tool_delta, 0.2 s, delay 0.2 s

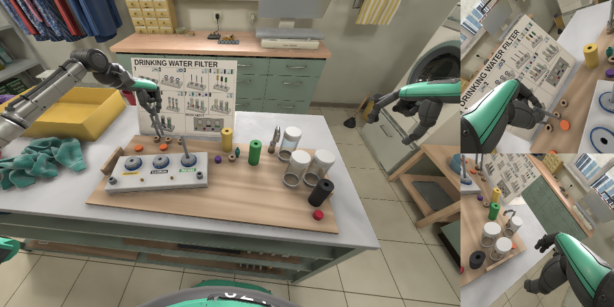R 380 269 328, -1 100 2, -39 -2 92, 68, tips 15 5 124, 24 89 125, 6 89 125, -10 40 66, -22 39 60. L -266 351 527, 0 100 1, -55 1 -83, 0, tips 15 -37 124, 16 -56 125, 7 -45 65, -10 -42 57, -22 -41 52. Base. Head 7 45. Camera 1391, 0 74 68, 100 1 0

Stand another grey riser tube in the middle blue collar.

R500500500t500500500i500501500m500500500r500500499l500500500 L543552488500501536500t502486495i502514495m500500499r500499499l500499499 B500500500
